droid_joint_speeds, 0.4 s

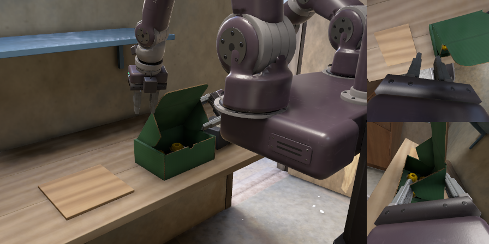R joints 15 60 52 49 -99 -78 161, 483 -78 144, 18 95 -24, 79 1 61, 77. L joints -3 6 50 97 22 9 138, 451 156 232, 31 -7 -95, -39 -92 -5, 33. Torso joints 830. Base. Camera -309 658 538, 71 -60 -36, -64 -76 0

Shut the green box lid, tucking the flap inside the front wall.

[0.00, 0.00, 0.00, 0.00, 0.00, 0.00, 0.00, 0.24, 0.02, -0.05, -0.17, -0.15, -0.14, 0.52, -0.53, 0.62, 0.000, 0.000, 0.000, 0.000]
